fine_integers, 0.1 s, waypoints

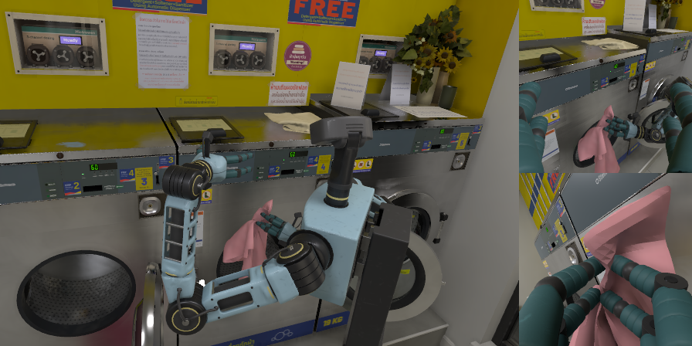R 341 -228 1066, 97 3 25, 12 -92 -37, 0, tips 18 -6 133, 19 11 132, -19 2 129, -19 -12 133. L 340 116 1431, 7 -99 -10, -100 -8 3, 112, tips 19 66 131, 19 -66 131, -19 -66 131, -19 66 131. Camera -76 936 1803, 33 -85 -40, -92 -39 9
34113,-22764,106644,-17147,3078,-22065,9,1834,-567,13257,1857,1063,13158,-1857,209,12869,-1857,-1181,13349,34032,11588,143107,13548,-12228,11885,11170,1857,6612,13103,1857,-6616,13100,-1857,-6616,13100,-1857,6615,13100

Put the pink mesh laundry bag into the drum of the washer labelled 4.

34122,-22754,103541,-17152,2991,-22033,33,1855,2278,11422,1857,-2773,10463,-1857,-2828,10592,-1857,2800,10525,34043,11600,139993,13549,-12241,11887,11170,1857,6612,13103,1857,-6616,13100,-1857,-6615,13100,-1857,6616,13100
